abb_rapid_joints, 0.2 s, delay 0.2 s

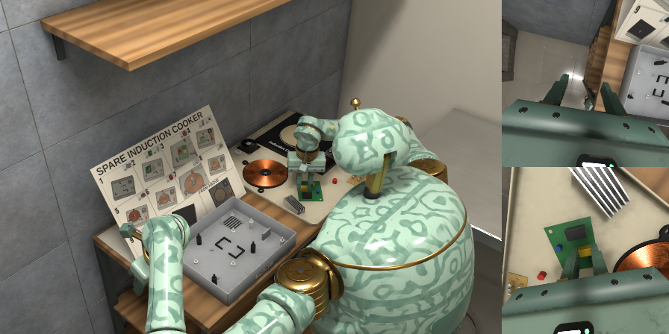R joints 86 51 -70 117 -140 124 -115, 466 -223 19, -1 1 -100, 70 71 0, 21. L joints 95 96 -57 134 -122 110 6, 401 403 153, 37 2 -93, 6 -100 0, 59. Torso joints 220. Base. Camera -297 812 1079, 55 -57 -61, -71 -70 1
T_ROB_R: MoveAbsJ [86.0,50.7,-70.4,116.8,-140.0,124.4,-115.1], vmax, fine, tool0;
T_ROB_R: g_MoveTo 20.8;
T_ROB_L: MoveAbsJ [94.5,96.2,-56.7,133.5,-122.3,110.0,5.7], vmax, fine, tool0;
T_ROB_L: g_MoveTo 59.4;
Set_torso [220.1];
Set_base [0.0,0.0,0.0];

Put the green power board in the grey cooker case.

T_ROB_R: MoveAbsJ [94.7,48.3,-68.7,115.6,-137.7,133.8,-114.6], vmax, fine, tool0;
T_ROB_R: g_MoveTo 0.0;
T_ROB_L: MoveAbsJ [94.6,96.2,-56.6,133.5,-122.3,110.1,5.6], vmax, fine, tool0;
Set_base [0.0,-0.1,0.0];
